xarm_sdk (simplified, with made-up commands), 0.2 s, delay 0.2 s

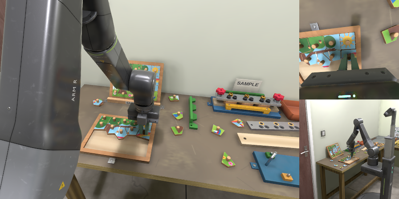R 475 -101 834, 0 0 -100, -2 -100 0, 10. Base. Camera 27 -186 1331, 79 12 -60, 16 -99 2
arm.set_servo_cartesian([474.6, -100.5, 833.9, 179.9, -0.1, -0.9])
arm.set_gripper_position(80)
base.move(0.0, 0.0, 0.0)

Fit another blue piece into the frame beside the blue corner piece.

arm.set_servo_cartesian([475.0, -100.6, 833.4, 179.9, -0.1, -0.9])
arm.set_gripper_position(180)
base.move(-0.1, -0.2, 0.0)
